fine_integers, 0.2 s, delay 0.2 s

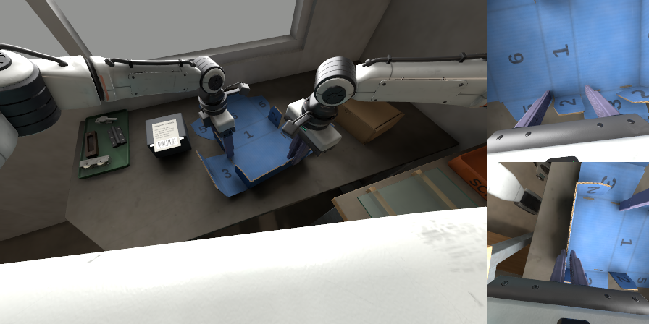R 408 -189 814, 5 2 -100, 92 40 6, 11. L 520 16 765, 2 -4 -100, -91 -41 0, 87. Base. Head -7 59. Camera 136 -8 1266, 52 -6 -85, -12 -99 0
40820,-18917,81352,17037,26007,705,1080,52003,1643,76530,26115,-16992,593,8667,0,0,0,-1157,10246

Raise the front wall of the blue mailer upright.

40953,-18873,80514,17046,25973,779,1046,51956,1627,75732,26104,-17020,661,8671,2,-7,-2,-1154,10239
